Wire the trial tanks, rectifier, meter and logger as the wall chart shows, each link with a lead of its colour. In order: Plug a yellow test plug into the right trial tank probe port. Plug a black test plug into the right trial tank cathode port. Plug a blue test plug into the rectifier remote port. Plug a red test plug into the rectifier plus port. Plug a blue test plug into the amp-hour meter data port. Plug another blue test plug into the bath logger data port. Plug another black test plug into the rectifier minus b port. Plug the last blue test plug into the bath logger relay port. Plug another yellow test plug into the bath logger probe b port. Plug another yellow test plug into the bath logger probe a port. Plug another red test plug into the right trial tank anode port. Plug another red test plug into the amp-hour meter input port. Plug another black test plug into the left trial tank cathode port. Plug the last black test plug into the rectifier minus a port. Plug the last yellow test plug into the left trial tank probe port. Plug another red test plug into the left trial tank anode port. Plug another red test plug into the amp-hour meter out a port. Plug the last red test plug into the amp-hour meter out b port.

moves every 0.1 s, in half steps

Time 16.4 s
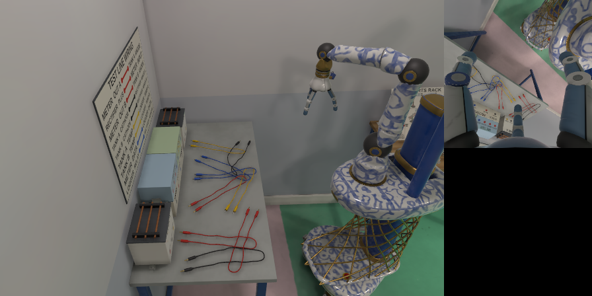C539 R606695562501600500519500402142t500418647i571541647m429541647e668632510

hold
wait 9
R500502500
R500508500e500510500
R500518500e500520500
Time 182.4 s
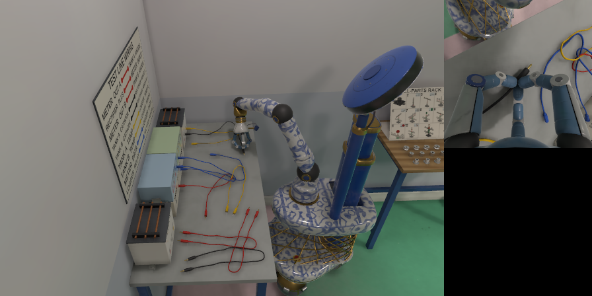C539 R524780594504586449417474450003t500490632i508504630m492505632e567705562

R500478500i495498497
R500486500t500506497i496498498m507494494
hold
hold
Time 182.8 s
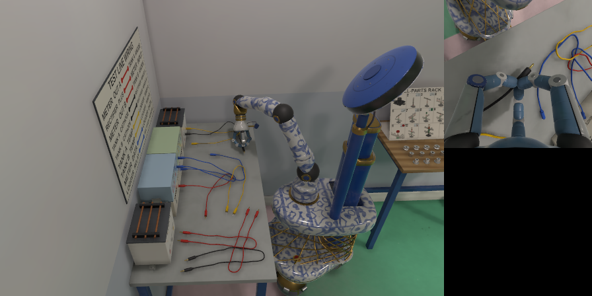C539 R524778594504586449417474450001t500490632i506503629m493506633e568705562

Rt500506496i496498498m509494493
R498498501500502500500t500508495i494497496m510492491
R489486504498510501500t500509494i493496495m512492490
R476474510498520501500i493496495m512491490
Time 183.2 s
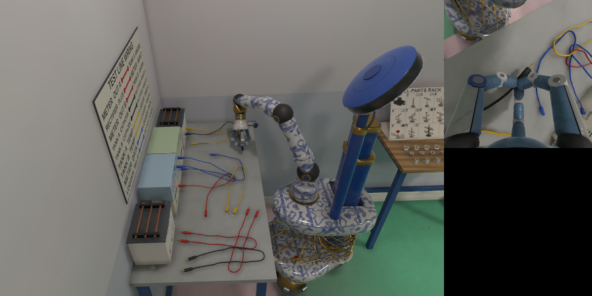C539 R522776594501586448415474455001t500491632i506503629m493506633e568705562

R457476518496536501500t500509494i492496495
R442484523494552502500i492496494m513490489
R435492527494560502500t500511493i491495493m514490488
R435496527494562502500t500511492i490495492m515490487
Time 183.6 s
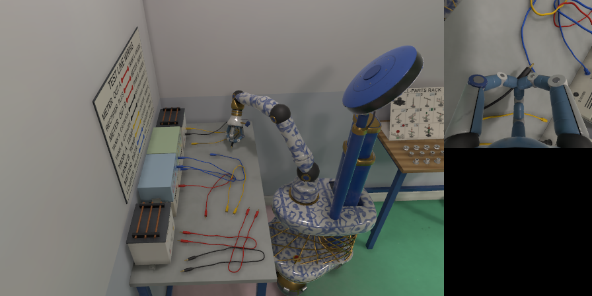C539 R509772599481584449404473492000t500491633i506503630m493506633e565707564

R438498522495562504500
R440498517496564506500t500511492m515489487
R445498513496564506500
R447498511496564506500
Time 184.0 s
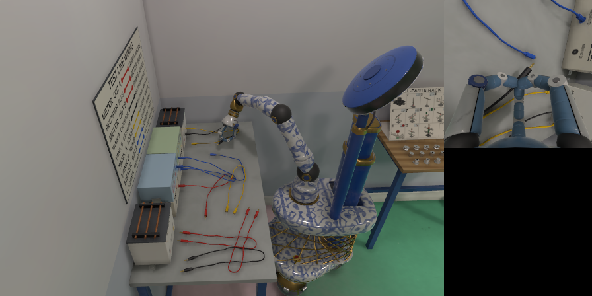C539 R495772603457581460412472538000t500491633i506503630m493506633e566706562

R447498506498564507500
R448498500498564507500e521482455
R442498489498564507500
R435500473500562506500
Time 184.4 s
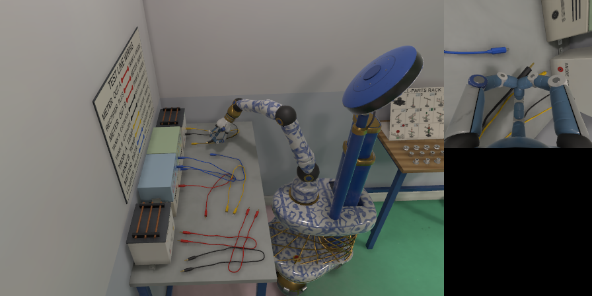C539 R482772603440578484440470574000t500491633i506503630m493506633e569703554

R432502452502556506500
R433504433502548506500
R445508413501534504500
R458512402501518504500
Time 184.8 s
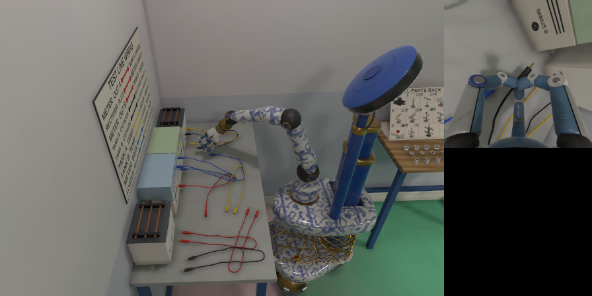C539 R468774587436577503466468589000t500491633i506503630m493506633e573701544

R456518422501508504500
R453524450
R458522474
R474514490
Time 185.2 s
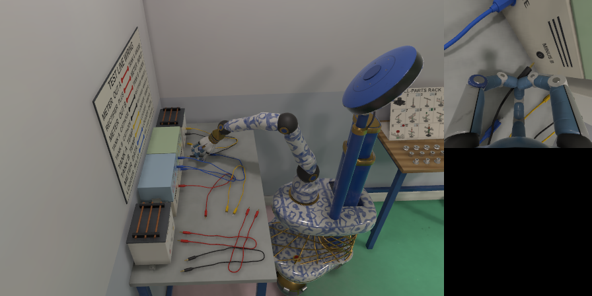C539 R459778578436576505468468589000t500491633i506503630m493506633e568703539

R487506498
hold
R500500500500500500500
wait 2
R500498500
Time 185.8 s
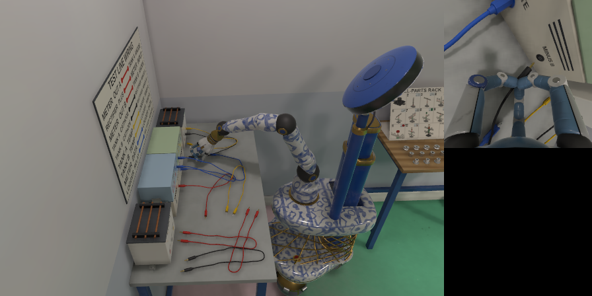C539 R458779577436576505468468589000t500491633i506503630m493506633e566703539

R494492500499502496500
R485488499500504494500
R484490497500504494500
R487494500501504496500
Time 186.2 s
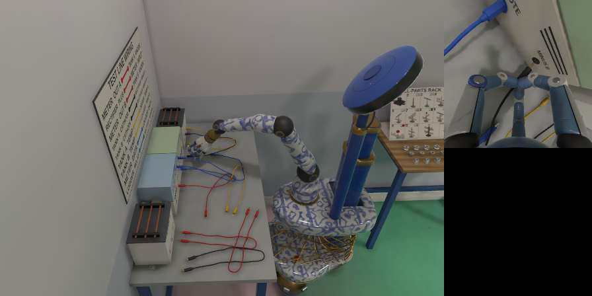C539 R456777577439579506469469590000t500491633i506503630m493506633e563705537

R490500501
R492504502
R496506506
R496506506
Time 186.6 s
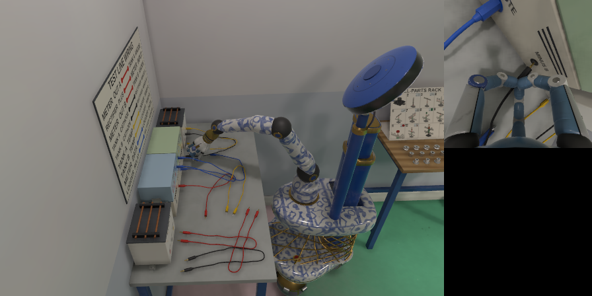C539 R454778578439579507470469590000t500491633i506503630m493506633e561706536

R494502502
R493498498
hold
hold
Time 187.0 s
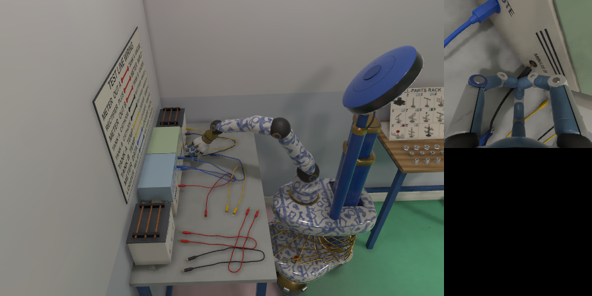C539 R453778578439579507470469590000t500491633i506503630m493506633e560707536

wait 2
R498500501
R496500499501500502500
R492498501
R489498499501500502500
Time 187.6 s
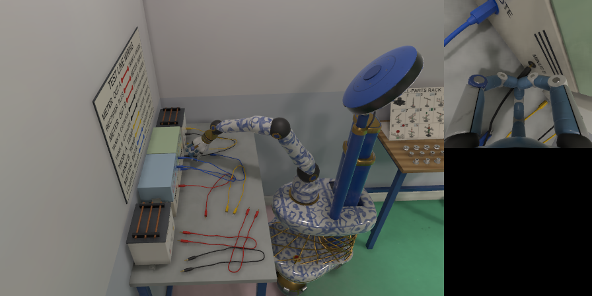C539 R452778578439579507470469590000t500491633i506503630m493506633e560707537

R487500500
R489502499501500502500
R489500499
R485498500
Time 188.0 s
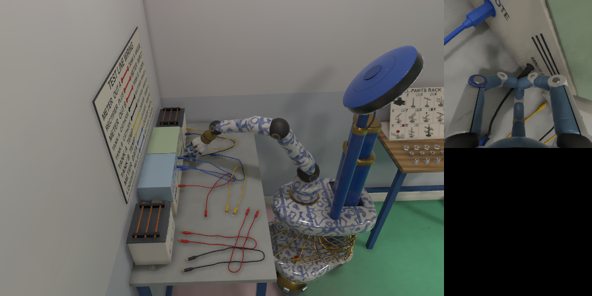C539 R451778578438578507470468590000t500491633i506503630m493506633e559708537

R484500501
R483500499
R485500500501500502500
hold
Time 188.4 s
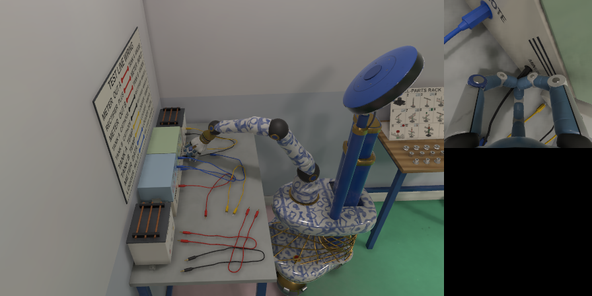C539 R450778578438578507470468590000t500491633i506503629m493506633e558708537

hold
R494500500t500510493i492496494m513491488
R497500499t500503496i499500498m505495493
R497500499t500494499i507504502m495501498
R502498499t500497500i504503503m497500499
